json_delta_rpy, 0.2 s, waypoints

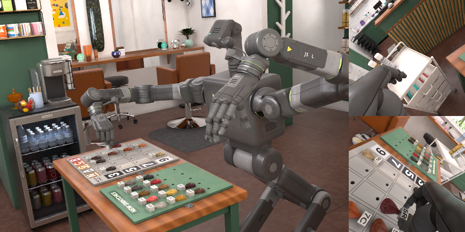R 460 -346 918, 0 1 -100, 1 100 1, 10, tips 15 30 124, 16 63 125, 6 45 63, -10 42 56, -22 42 51. L 440 432 1148, 0 0 -100, -100 0 0, 96, tips 15 12 123, 21 -106 124, 4 -106 125, -13 -107 122, -28 -104 102. Base. Camera 1007 1127 1430, -50 -83 -26, -84 53 -8

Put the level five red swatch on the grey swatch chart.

{"right": {"position": {"x": 9.0, "y": -59.5, "z": -2.4}, "rotation": {"roll": -0.3, "pitch": 0.0, "yaw": 0.1}, "grip": 0.00, "thumb": {"thumb_x": 1.9, "thumb_y": 16.9, "thumb_z": -5.4}, "index": {"index_x": 1.7, "index_y": -15.4, "index_z": -5.2}, "middle": {"middle_x": 0.0, "middle_y": 0.2, "middle_z": 0.1}, "ring": {"ring_x": -0.5, "ring_y": -0.5, "ring_z": 0.7}, "little": {"little_x": 0.4, "little_y": 0.0, "little_z": -0.1}}, "left": {"position": {"x": 0.1, "y": -0.3, "z": 0.6}, "rotation": {"roll": 0.0, "pitch": 0.1, "yaw": 0.0}}}
